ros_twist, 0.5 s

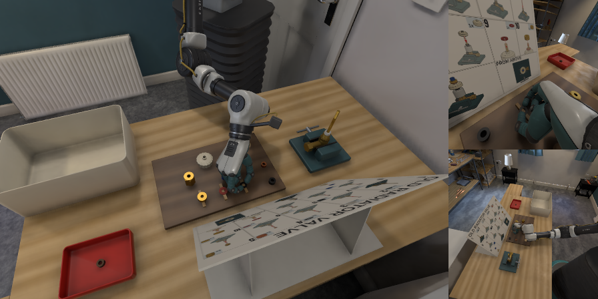R 530 -553 15, 42 -3 -91, 0 -100 4, 5, tips 18 32 107, 18 60 108, 7 43 68, -10 40 61, -21 40 55. Base. Camera 696 -821 584, -41 46 -79, 76 66 -1

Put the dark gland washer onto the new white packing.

twist: {linear: {x: 0.018, y: 0.048, z: 0.082}, angular: {x: 0.00, y: 0.00, z: 0.19}}
gripper: {position: 0.001}
thumb: {thumb_x: 0.000, thumb_y: 0.000, thumb_z: 0.000}
index: {index_x: 0.000, index_y: 0.000, index_z: 0.000}
middle: {middle_x: 0.000, middle_y: 0.002, middle_z: -0.001}
ring: {ring_x: -0.002, ring_y: 0.003, ring_z: -0.001}
little: {little_x: 0.000, little_y: 0.002, little_z: 0.000}
cmd_vel: {linear: {x: 0.000, y: 0.000}, angular: {z: 0.000}}
